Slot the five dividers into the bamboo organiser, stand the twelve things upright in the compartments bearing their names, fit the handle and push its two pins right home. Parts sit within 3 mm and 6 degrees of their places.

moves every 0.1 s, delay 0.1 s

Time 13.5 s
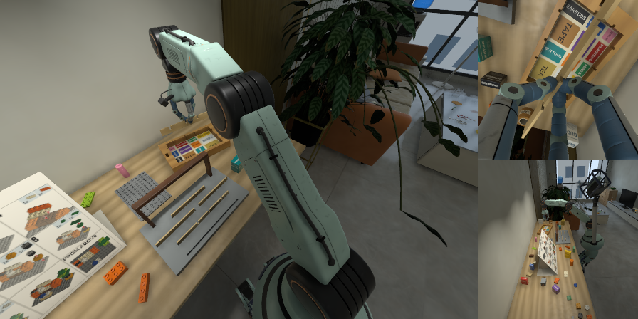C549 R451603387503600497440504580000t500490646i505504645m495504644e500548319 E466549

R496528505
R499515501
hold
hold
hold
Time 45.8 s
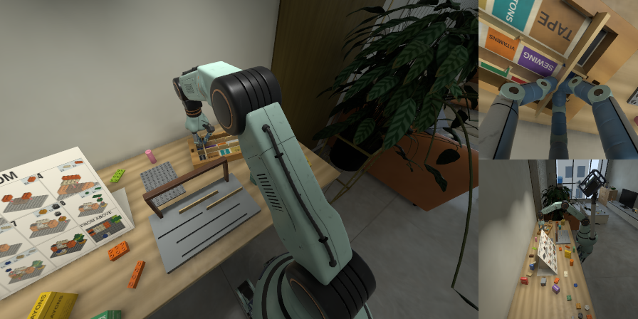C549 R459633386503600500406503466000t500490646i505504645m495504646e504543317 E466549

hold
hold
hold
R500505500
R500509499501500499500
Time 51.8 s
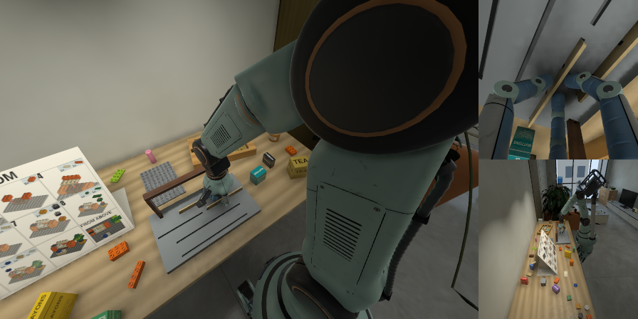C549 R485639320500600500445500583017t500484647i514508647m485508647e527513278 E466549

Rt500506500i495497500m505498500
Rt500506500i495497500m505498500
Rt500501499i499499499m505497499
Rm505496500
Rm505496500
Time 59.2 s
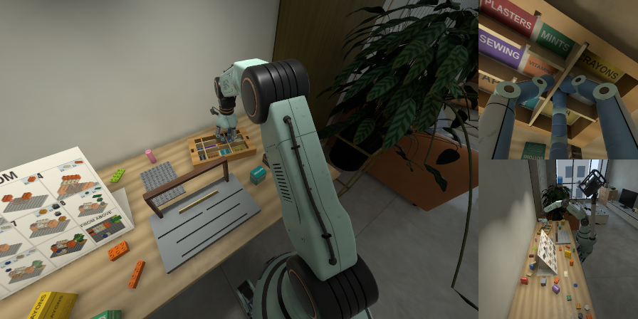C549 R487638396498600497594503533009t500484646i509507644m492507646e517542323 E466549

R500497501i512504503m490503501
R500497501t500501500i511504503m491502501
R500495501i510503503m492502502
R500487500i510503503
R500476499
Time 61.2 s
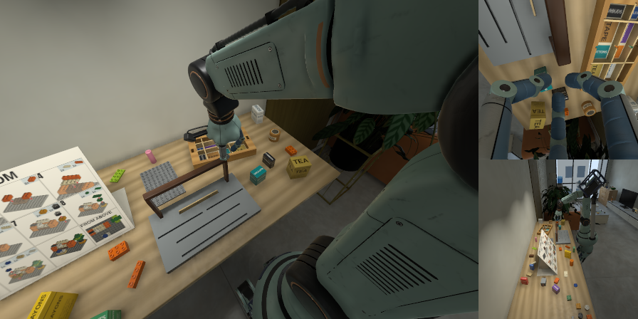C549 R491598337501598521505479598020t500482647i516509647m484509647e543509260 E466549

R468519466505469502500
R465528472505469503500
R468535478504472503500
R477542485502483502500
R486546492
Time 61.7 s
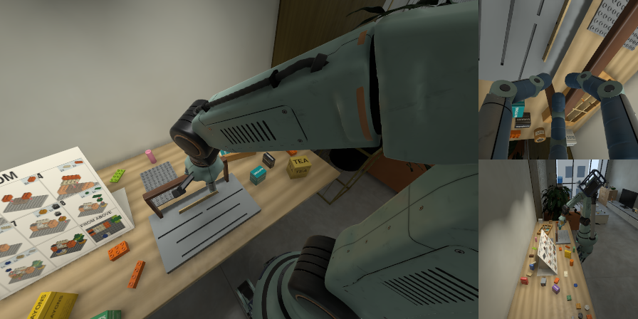C549 R474610319484595528451468581020t500482647i516509647m484509647e548509259 E466549

R494540497499499501500
R498528499
R500515499
hold
hold
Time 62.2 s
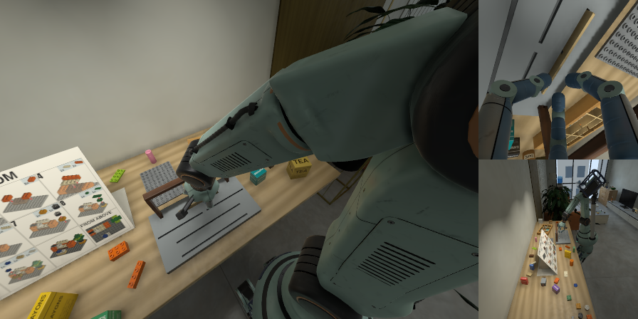C549 R471627317482595527447468579020t500482647i516509647m484509647e538510267 E466549

hold
R498510503
R496519505
R495520505500499500500
R495517505
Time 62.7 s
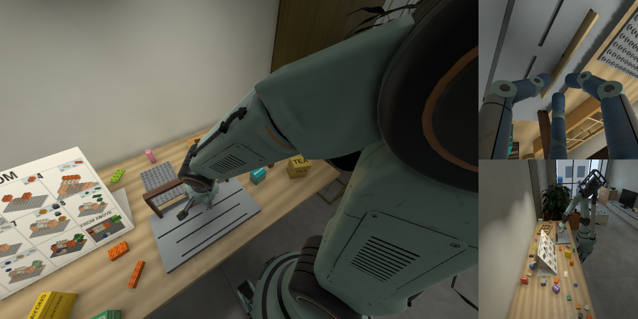C549 R470631318482595527448468579020t500482647i516509647m484509647e534511269 E466549

R496514504
R498511503t500505500i495497500m504497500
R499507502
Rt500505500i495497500m505497500
R500501500t500505500i495497500m505497500
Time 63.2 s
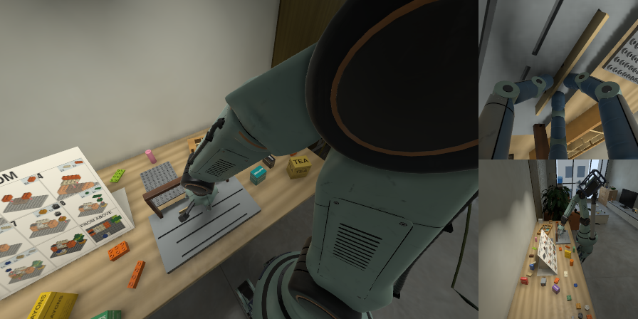C549 R468639320482595526447468578014t500486647i513507647m487507647e527512274 E466549

R500502500t500505500i495497500m505497500
Rt500500499i494497499m505497499
Ri494496499m506496499
Rt500507497i493495496m507495496
Rt500517493i484489488m517490488
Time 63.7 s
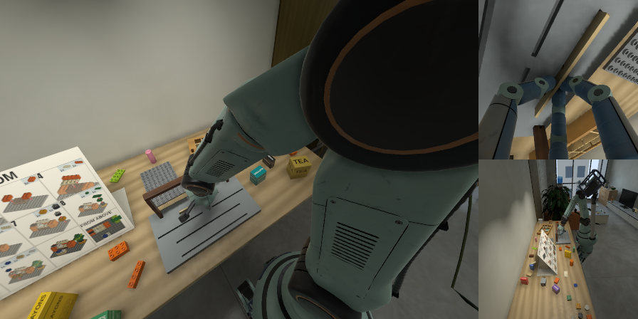C549 R468639320482595526447468578005t500487647i507505648m492505647e527513274 E466549

Rt500524487i475484478m525485478
Rt500525484i473483475m527484476
R500499500t500524485i474483476m526484477
R500495499
R501490498
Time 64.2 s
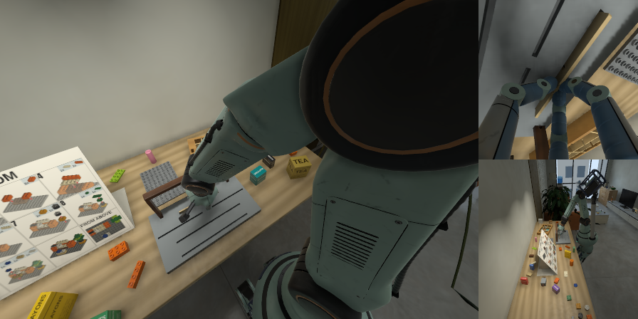C549 R468639320482595526447468578000t500491646i505504646m495505646e527512274 E466549

R502485497
R505481497
R512473498499495500500
R520466499499489499500
R527460500498486498500
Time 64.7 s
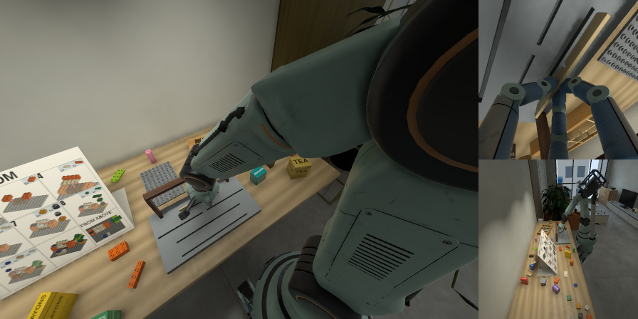C549 R471629318481595526444468577000t500490646i505504646m495504646e537510268 E466549

R529455501498484497500i474484477
R528454503498483497500
R525456507498482497500
R517463518498481497500
R507473530498481497500
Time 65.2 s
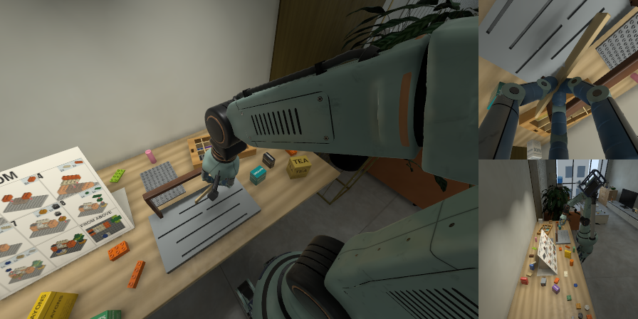C549 R485606320478596517423472557000t500491646i505504646m495504646e552510250 E466549

R494485542498482496500
R485494550499483496500
R481499553499483497500
R481501552500484497500
R482505553500484497500
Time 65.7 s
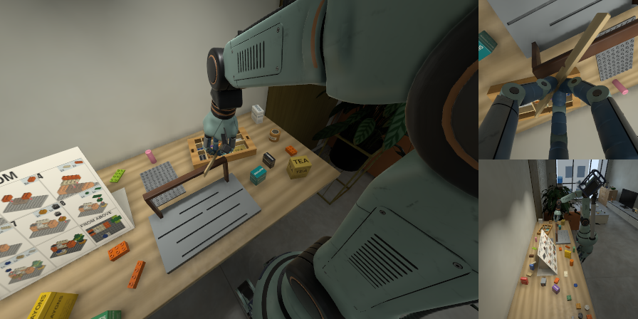C549 R482598342479598506407478528000t500491646i505504646m495504646e538510267 E466549

R485509552500483498500
R492518550501483498500
R498527547501484498500
R500533544501484498500
R498536542502484497500
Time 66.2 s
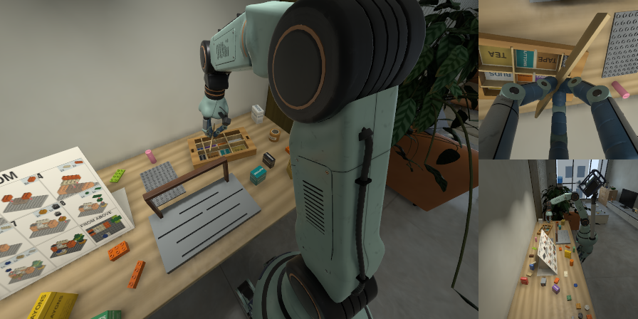C549 R476605369484599499401484497000t500491646i505504646m495504646e524520295 E466549

R496538538502485497500
R495539534502485498500
R496531527502488499500
R497521518502492499500
R499511509501496499500
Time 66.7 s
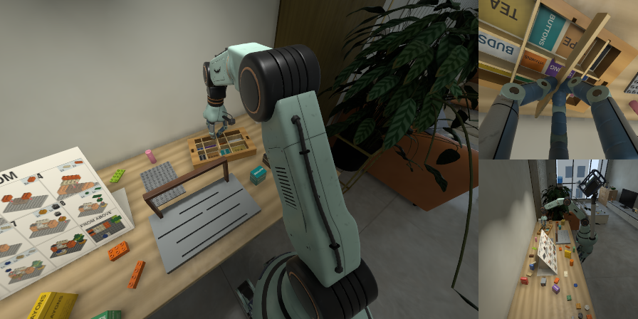C549 R475625389489599496406488469000t500491646i505504646m495504646e516536316 E466549

hold
hold
hold
R500503499501500497500
R499507499502500494500
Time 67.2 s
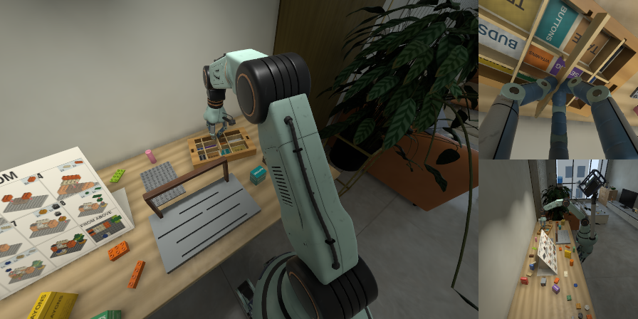C549 R474627391490599496407489466000t500491646i505504646m495504646e515538318 E466549

R499508499502500493500
R499507499501501494500
R500505499
R500504500500500499500
R500503500
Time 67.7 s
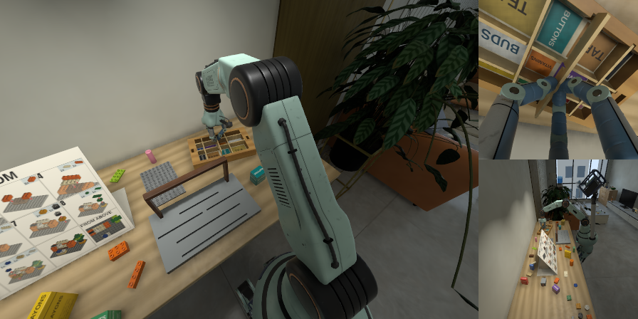C549 R474631391499600499406499466000t500491646i505504646m495504646e512540318 E466549

R499503500
R499502501
R500502502
R500502501502500500500
R500503499503500501500
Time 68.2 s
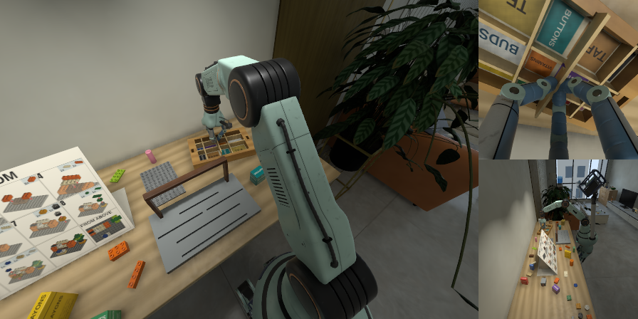C549 R474632391500600498406499466000t500491646i505504646m495504646e512541319 E466549

hold
hold
hold
R500505500
R500510500
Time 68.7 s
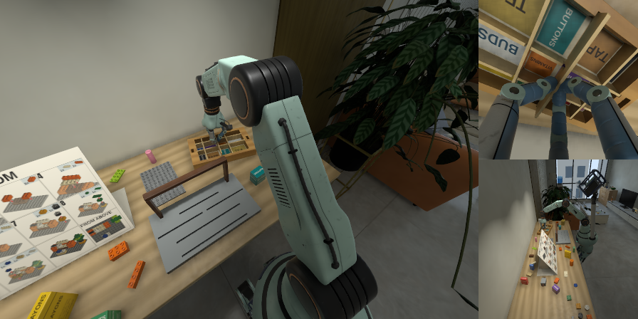C549 R474633391499600501406499466000t500491646i505504646m495504646e512539318 E466549

R500511500501500500500
R500509500
R500507500
R500506500
hold
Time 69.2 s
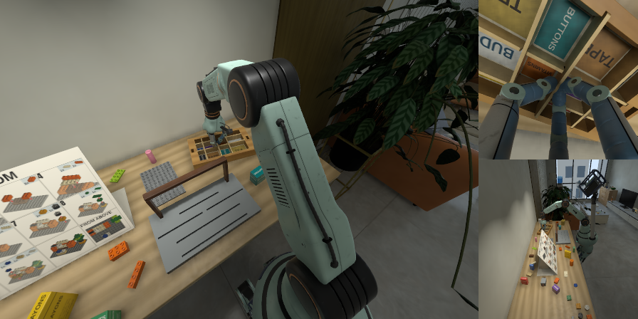C549 R474638391499600502406499466000t500490646i505504646m495504646e511541319 E466549

hold
Rt500518490i480487484m520487485
R500500499t500506497i493495496m507495496
Rt500499500i501501500m499501500
R500499499t500497500i503502500m498502500
R500498499t500496499i505503499m496502499
R500497500t500491499i511505500m492504500
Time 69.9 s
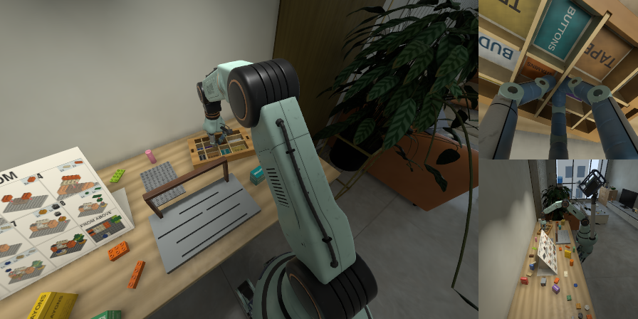C549 R474638391499600502406499466004t500487647i506505646m492506647e511541319 E466549

R500497500i513505500
R500497500t500497500i513505501
R500497500i512504502m497501500
R500495500i511503503
R500491499
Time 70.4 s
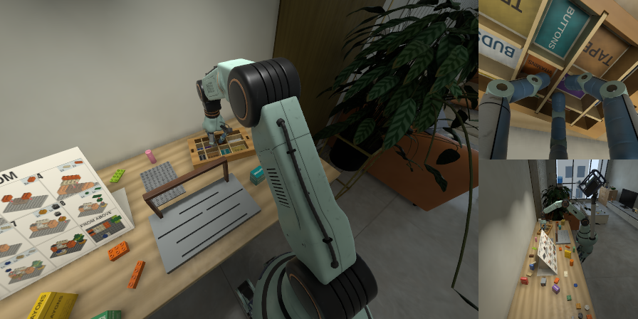C549 R474637391499600502406499466021t500480646i515510644m485509647e512540319 E466549

R501487499500501500500i509502503
R502486501500503500500i501500501
R503487503500507500500t500492500i502502500m493504500
R502492503500516500500t500481500i511508499m483510500
R502497503499525500500t500474500i521513499m474515500
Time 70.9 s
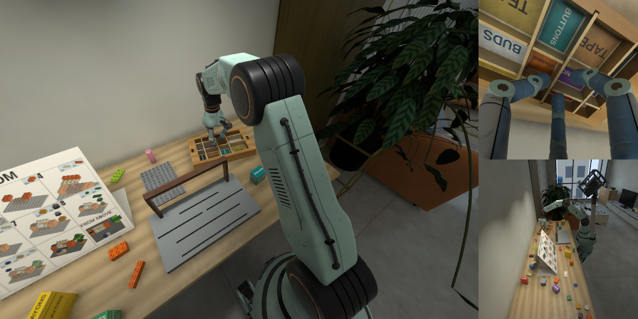C549 R475630392499600502404499472029t500479646i523512647m483510646e513538317 E466549

R502499503499530499500t500473500i521513500m475514500
R503500503499531499500
R503500503500531500500
R503500504500531500500i503502500m497502500
R503501504500531500500
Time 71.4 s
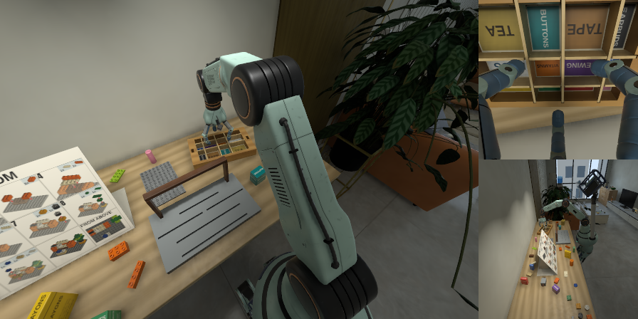C549 R476629393500600501403500526090t500447647i545526647m454526647e513539318 E466549

R504501505500532500500
R504501504500532501500
R504501504499531501500
R504501504499530500500
R503502504500528500500
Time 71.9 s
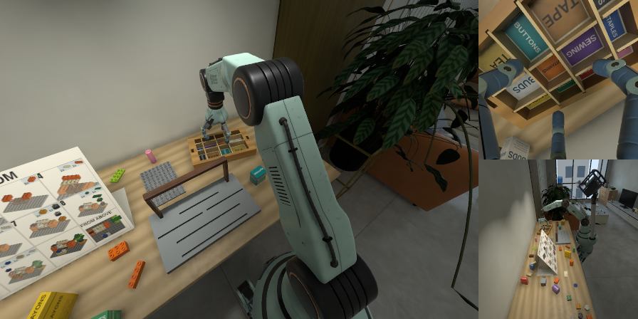C549 R478630396500600500435500576092t500446647i547527647m453527647e513541320 E466549

R502501503500522500500
R502500501500515500500
R501500501500508500500
hold
hold
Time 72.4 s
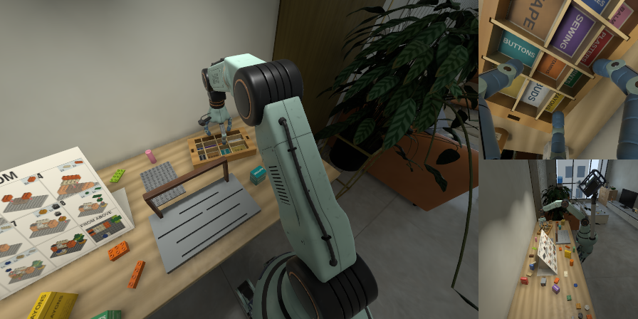C549 R479630397500600500466500594092t500446647i547527647m453527647e514542321 E466549

hold
hold
R500509500
R500518500
R499519500
R499515500
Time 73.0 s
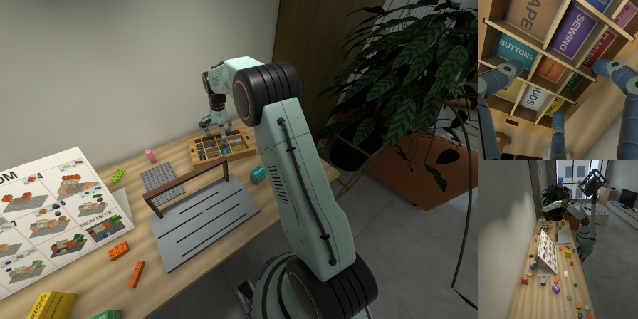C549 R479634397500600500466500594092t500446647i547527647m453527647e513543322 E466549

R500511500
R500506500
hold
hold
Rt500506500i495497500m505497500
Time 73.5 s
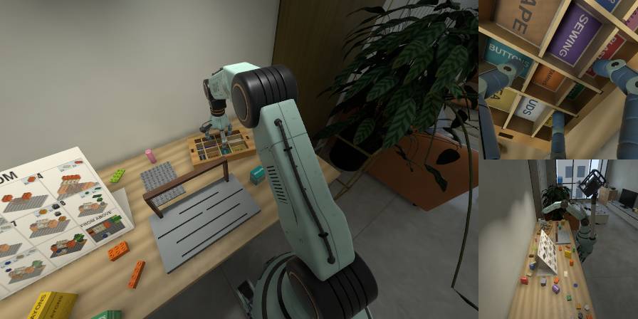C549 R479639397500600500466500594092t500446647i547527647m453527647e513545323 E466549

R501500499t500512500i490494500m510494500
Rt500512500i490494500m510494500
Rt500503500i498499500m502499500
Rt500506499i492495499m508495499
Rt500515497i482490495m518490495
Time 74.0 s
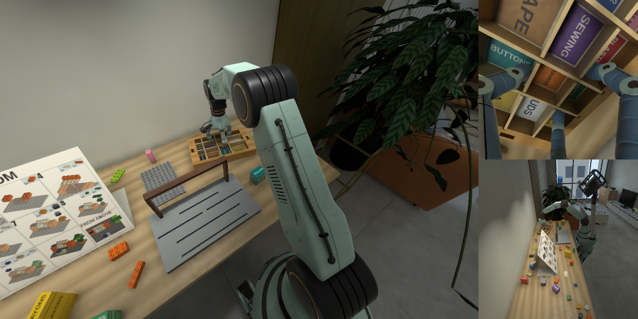C549 R479639397500600500466500594073t500456647i538522647m462522647e513544323 E466549

Rt500524493i472484489m529484489
Rt500524493i477485490m524485490
Rt500519495i483487494m519487493
Rt500516496i487489495m515489495
Rt500514497i489490497m513490497
R500500499t500513497i491491497m511491497
Rt500512497i492492497m510491497
Ri493491497m509491497
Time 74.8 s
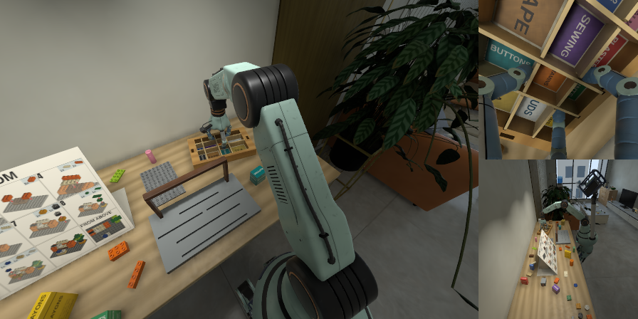C549 R479639397500600500466500594062t500458646i531520646m467520646e513544323 E466549

Rt500511498i494491498
Rt500512498m508491498
Rm508490497
hold
R499500500500498500500
R498500501500496500500
R498500501500493500500t500512497i495490498m508491497
R497500502500491500500t500512497i496490498
R496500502500490500500t500514497i497489498m511493497
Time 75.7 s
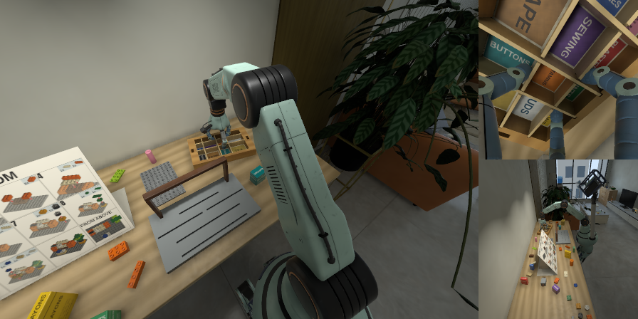C549 R479639397500600500460500592063t500456646i530520646m465516646e513545323 E466549

R496500502500489501500t500517496i497487497m515495496
R495500503500488501500t500521495i496485496m519496495
R495500503500488500500i497483496m520497495
R495500502501487500500t500519496i497481496m520498496
R495499502501487500500i498479496m520499496
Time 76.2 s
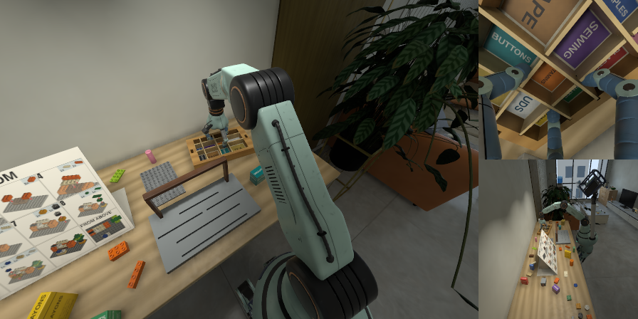C549 R477639398500600500445500583063t500456646i527522645m463512645e512546324 E466549

R495499502500488500500i498477496m520501496
R496500502500488500500m520502496
R497500501500490500500m519503496
R498500500500492500500m519504496
Rt499519496
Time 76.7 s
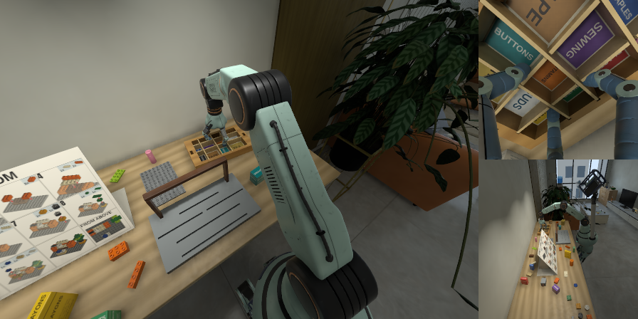C549 R476639399500600500434500575063t500455646i528524646m464512645e511547325 E466549

Rt499518496i497476495m519505496
Rt499518496m519506496
Rt499518496i497477495
Rt499518496i497476495m520506496
R501500501500495500500t499518496i496476495
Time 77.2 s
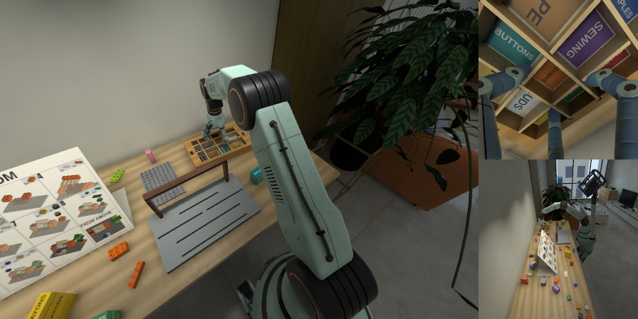C549 R476639399500600500433500574063t500456646i529524646m466513645e511547325 E466549

R502500502500494500500t499519496m520506496
R502500502500494500500t499519495i494475494
R502500503501494500500t499520495i492473494m519507496
Rt499519496m518507496
Rt499519496
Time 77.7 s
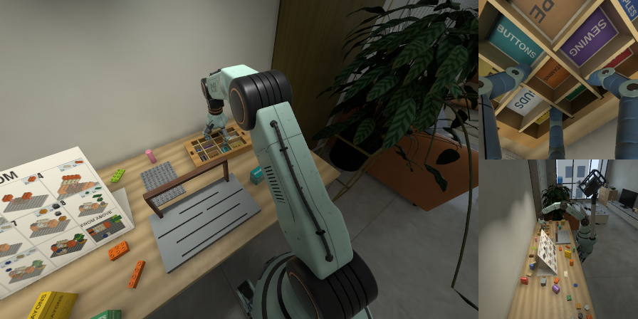C549 R476639400500600500430500572063t500456646i532525646m469514645e511547325 E466549

Rt499518496
Rt499518496m516507496
R501500501t499518496
R504500502
R506500504
R506500503
R504500502t499519495i488471492m516505496
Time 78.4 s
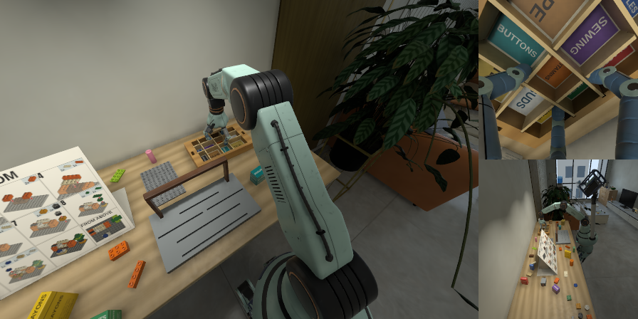C549 R478639400499600500430499572064t500457646i534525646m471517645e512547326 E466549

Rt499520495i487471492m516504496
hold
hold
R502500501500498499500t499518495m515504496
R501500500500500499500
R500500500500502500500
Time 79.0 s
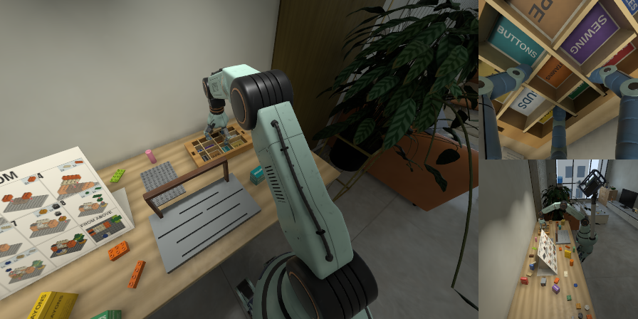C549 R478639400500600500431500573064t500457646i535525646m472518645e512547326 E466549

R499500499500503500500
R498500498500505499500t500519495m513502497
R497500497500506499500
R496500497500506500500m512500497
R496500497500505500500t500518496i485476493m512499497
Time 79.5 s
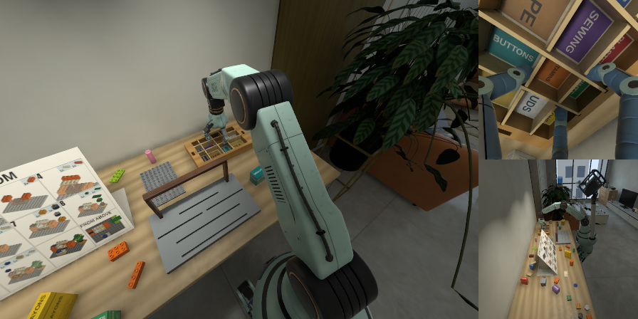C549 R477639400500600500441500581063t500458646i537521646m473521645e512547325 E466549

R496500497500503500500t500516496i486478493m511499497
R497500497500501500500t500512498i487489496m508499498
R497500497500500500500t500504499i497495499m503499499
Rt500499500i502501500m500499500
Rt500496500i505501500m499500500
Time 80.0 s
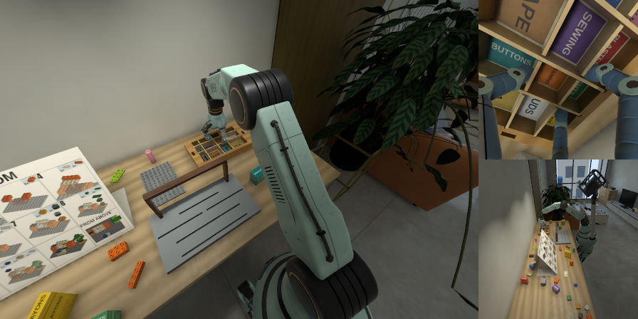C549 R476639399500600501446499584064t500458646i535520646m470522646e511547325 E466549

Rt500495500i506502500m498502500
Rt500491500i509504500m489505500
Rt500495500i509505500m487505500
Rt500498501i505503501
Ri500501501m496500501
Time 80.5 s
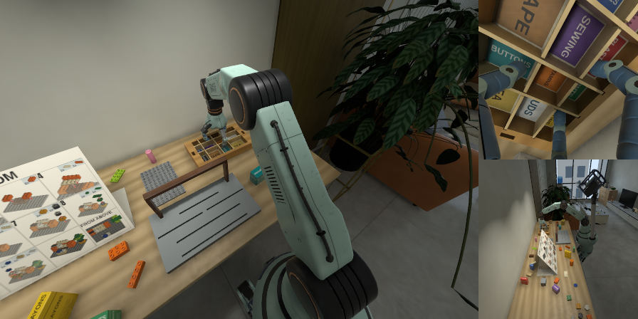C549 R476639399500600500445500583085t500449646i545525646m458526646e511547325 E466549

Rm500498500
hold
Rm501499500
hold
R500499500
R500495500
R500490500
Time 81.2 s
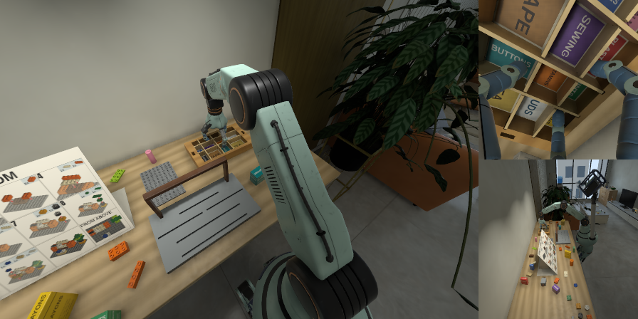C549 R476639399500600500445500583085t500450647i544525647m456525647e511547325 E466549

R500488500
R500490500
R500495500
hold
R500500500
